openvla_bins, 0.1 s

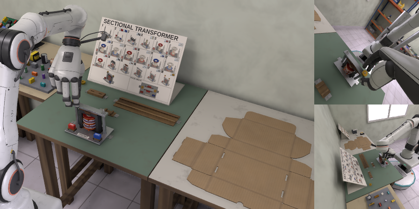R -306 -23 1320, -6 81 58, -8 58 -81, 35, tips 20 39 176, 35 96 178, 9 93 178, -14 57 88, -31 57 79. Base. Camera 899, 5 -81 -58

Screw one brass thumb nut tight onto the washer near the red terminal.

128 128 128 128 128 128 63 128 128 128 128 128 128 128 128 128 128 128 130 128 128 129 128 128 128
